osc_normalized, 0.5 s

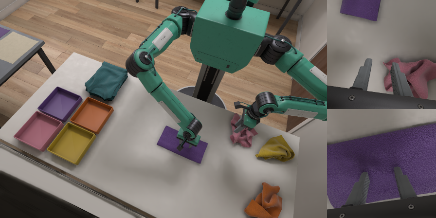R 565 14 28, 1 -1 -100, -3 -100 1, 44. L 442 220 183, 18 -18 -97, -98 -3 -18, 33. Base. Camera 972 13 1049, -47 -17 -86, -40 92 4

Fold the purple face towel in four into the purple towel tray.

[0.004, 0.000, -0.062, 0.000, 0.000, 0.000, 0.20, 0.000, 0.000, 0.000, 0.000, 0.000, 0.000, 0.40, 0.000, 0.000, 0.000]
